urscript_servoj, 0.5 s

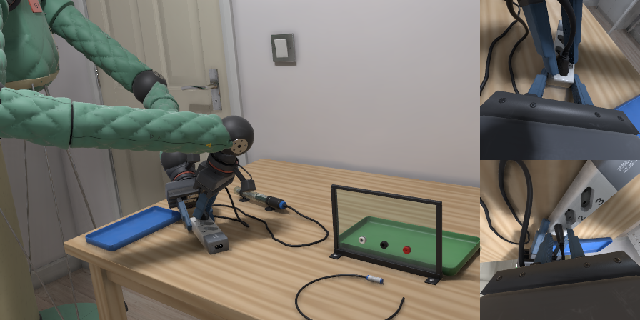R joints 10 63 -27 90 84 -97 46, 549 -592 52, -41 29 -87, -57 -82 0, 29. L joints 47 -14 -98 65 -147 21 20, 540 -579 18, 15 -83 -54, -98 -18 0, 45. Torso joints 857. Camera 502 -1774 494, 12 96 -27, 98 -15 -10
servoj([0.1823, 1.0989, -0.4724, 1.5741, 1.4631, -1.6903, 0.8056]) # right
rq_move(189) # right
servoj([0.8209, -0.2397, -1.7026, 1.1402, -2.5677, 0.3659, 0.3426]) # left
rq_move(151) # left
set_torso([0.857])

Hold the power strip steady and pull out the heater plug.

servoj([0.1799, 1.1001, -0.4708, 1.5748, 1.4645, -1.6873, 0.8033]) # right
rq_move(255) # right
servoj([0.8199, -0.2414, -1.7045, 1.1339, -2.5641, 0.3619, 0.3404]) # left
rq_move(175) # left
